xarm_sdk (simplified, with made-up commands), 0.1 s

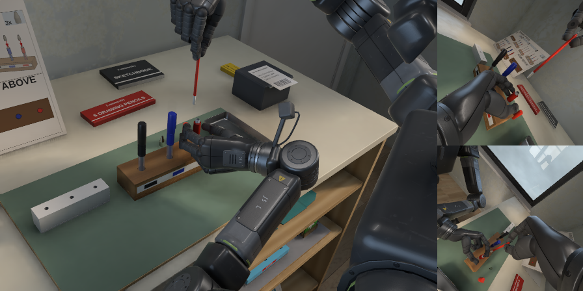R 484 -153 1067, 1 7 -100, -3 100 7, 0, tips 15 39 124, 16 55 125, 7 44 66, -10 42 59, -21 41 54. L 478 -166 894, 85 -49 -21, -50 -87 0, 25, tips 15 -26 125, 23 -66 125, 6 -67 125, -10 -40 66, -22 -39 60. Base. Camera 136 432 1376, 35 -72 -60, -85 -51 12
right.set_servo_cartesian([484.2, -153.3, 1066.8, 176.0, 0.8, -178.3])
right.set_gripper_position(0)
right.move_thumb(15.1, 38.8, 123.9)
right.move_index(16.4, 54.9, 125.3)
right.move_middle(6.5, 43.7, 66.4)
right.move_ring(-9.8, 41.7, 59.2)
right.move_little(-21.4, 40.8, 53.6)
left.set_servo_cartesian([477.8, -166.2, 893.7, -179.9, -78.1, -30.0])
left.set_gripper_position(224)
left.move_thumb(15.0, -26.3, 124.8)
left.move_index(23.5, -66.5, 125.3)
left.move_middle(6.1, -66.7, 125.2)
left.move_ring(-10.3, -39.9, 66.0)
left.move_little(-21.6, -38.8, 59.7)
base.move(0.0, 0.0, 0.0)

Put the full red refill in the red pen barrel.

right.set_servo_cartesian([480.0, -165.5, 1040.6, 176.1, 0.3, -175.8])
right.move_thumb(15.9, 43.8, 122.6)
right.move_index(17.0, 49.5, 123.8)
right.move_middle(6.5, 43.6, 66.9)
right.move_ring(-10.0, 41.1, 59.8)
right.move_little(-21.0, 40.7, 53.6)
left.set_servo_cartesian([477.9, -165.9, 893.1, -180.0, -78.0, -29.9])
left.set_gripper_position(226)
left.move_thumb(15.2, -26.2, 124.8)
left.move_index(23.5, -66.6, 125.2)
left.move_middle(6.0, -67.2, 125.2)
left.move_ring(-10.3, -39.9, 65.9)
left.move_little(-21.4, -38.7, 59.7)
base.move(0.0, -0.1, 0.0)
